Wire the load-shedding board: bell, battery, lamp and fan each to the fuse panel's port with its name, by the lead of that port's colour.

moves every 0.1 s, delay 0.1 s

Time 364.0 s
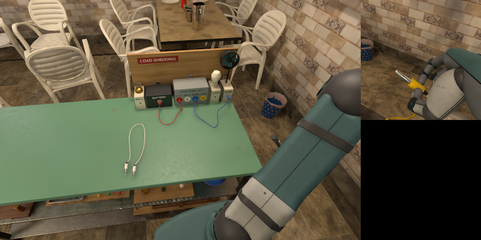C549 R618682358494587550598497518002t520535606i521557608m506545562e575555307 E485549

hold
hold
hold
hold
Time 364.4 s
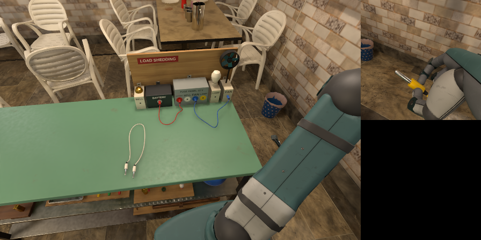C549 R618682358494587550598497518002t520535606i521557608m506545562e575555307 E485549

hold
hold
hold
hold
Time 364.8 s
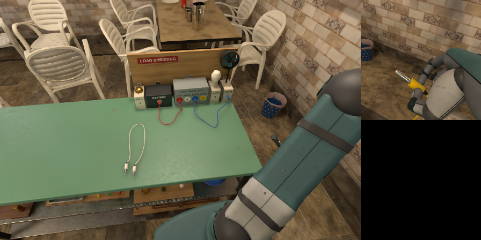C549 R618682358494587550598497518002t520535606i521557608m506545562e575555307 E485549

hold
hold
hold
hold
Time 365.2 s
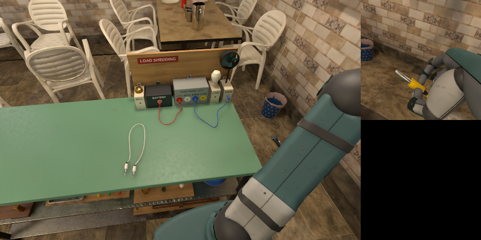C549 R618682358494587550598497518002t520535606i521557608m506545562e575555307 E485549

hold
hold
hold
hold
